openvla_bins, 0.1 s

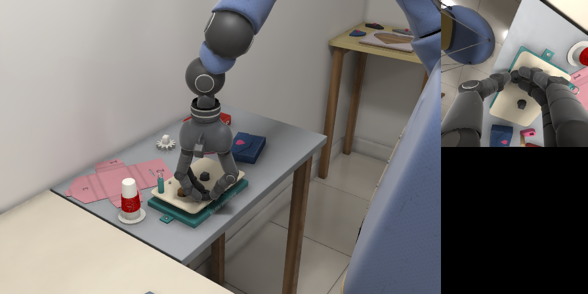R -31 95 1039, -1 87 49, -98 -11 18, 13, tips 0 -18 176, 15 17 177, -15 18 177. Camera 653, 1 -87 -49

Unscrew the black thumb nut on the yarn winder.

128 127 127 127 141 135 1 128 122 130 128 133 130 128 133 130
